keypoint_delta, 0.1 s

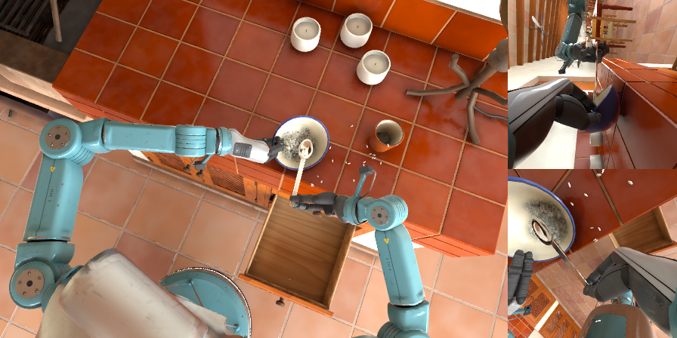R 96 912 170, -99 9 15, 11 99 9, 0, tips 13 37 124, 18 51 126, 2 49 125. L 41 901 313, 54 67 51, -82 26 51, 0, tips 17 -43 123, 19 -58 125, 4 -55 124. Camera 1857, -1 97 26, 100 1 0

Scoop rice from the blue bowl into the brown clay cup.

R500495491500500500500500500t501524490i502483493m503490494 L499500500502499500502499500t501475488i500520491m501513492
